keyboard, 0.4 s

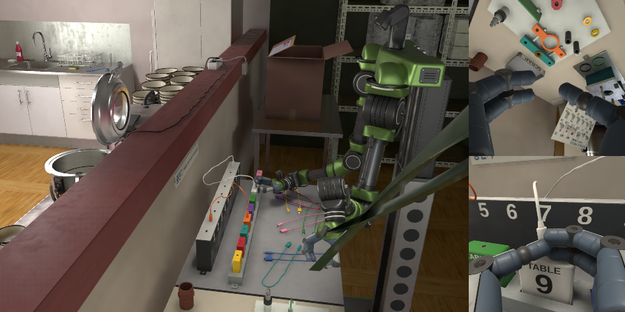R 111 981 1946, -99 -8 -10, -9 -9 99, 0, tips 0 -4 126, 12 6 128, -12 7 129. L 246 804 1065, -39 91 -14, 52 9 -85, 25, tips 0 22 129, 12 -20 131, -12 -20 131. Base. Camera 1097, 0 39 92, 100 -1 0

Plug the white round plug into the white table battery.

R> thumb 0 -1 1 index 0 0 2 middle 0 2 1 L> x1
